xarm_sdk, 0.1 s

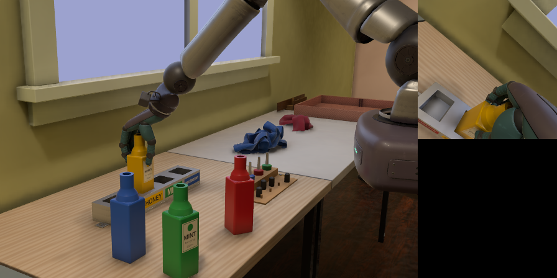R 664 -181 128, -1 0 -100, 98 -22 -1, 43, tips 14 18 124, 21 76 126, 4 76 126, -12 76 122, -27 73 109. Base. Camera 190 869 458, 26 -94 -24, -96 -27 1
arm.set_servo_cartesian([664.0, -181.4, 127.7, -179.6, 0.3, 77.2])
arm.set_gripper_position(378)
arm.move_thumb(14.5, 18.2, 124.1)
arm.move_index(21.2, 75.8, 125.5)
arm.move_middle(4.3, 76.1, 125.6)
arm.move_ring(-12.4, 75.8, 121.9)
arm.move_little(-27.4, 72.7, 108.9)
base.move(0.0, 0.0, 0.0)

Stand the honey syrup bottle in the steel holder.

arm.set_servo_cartesian([664.0, -181.4, 121.9, -179.4, 0.8, 77.2])
arm.set_gripper_position(248)
arm.move_thumb(15.1, 45.3, 117.1)
arm.move_index(20.4, 61.1, 122.9)
arm.move_middle(4.6, 68.0, 123.7)
arm.move_ring(-12.0, 70.3, 120.8)
arm.move_little(-27.3, 72.6, 108.9)
base.move(0.1, 0.0, 0.0)
